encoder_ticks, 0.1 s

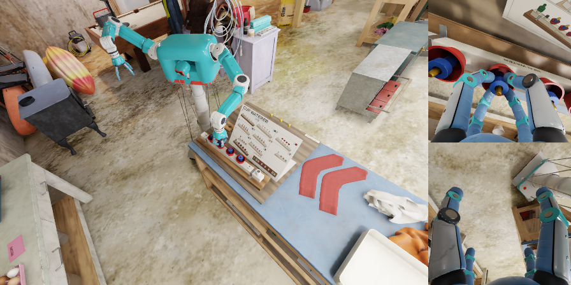R joints -5 127 23 118 131 -84 -54, 310 -375 1236, 1 1 -100, 1 100 1, 126, tips 0 -73 123, 72 0 123, 0 72 123, -72 0 123. L joints 58 53 -54 63 -102 83 144, 560 407 949, 2 -3 -100, -60 80 -4, 23, tips 0 18 124, 19 0 124, 0 -19 124, -18 0 124. Torso joints 540. Base. Camera 1203 718 1849, -55 -31 -78, -33 94 -14
1993,3498,2314,3394,3534,1088,1429,126,0,-73,123,72,0,123,0,72,123,-72,0,123,2708,2654,1429,2759,891,2998,3691,23,0,18,124,19,0,124,0,-19,124,-18,0,124,540,0,0,2048

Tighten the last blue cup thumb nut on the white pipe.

1992,3499,2315,3394,3534,1089,1429,126,0,-73,123,72,0,123,0,72,123,-72,0,123,2719,2649,1415,2740,906,2999,3442,7,0,9,119,7,0,118,0,-8,118,-7,0,118,540,0,0,2048
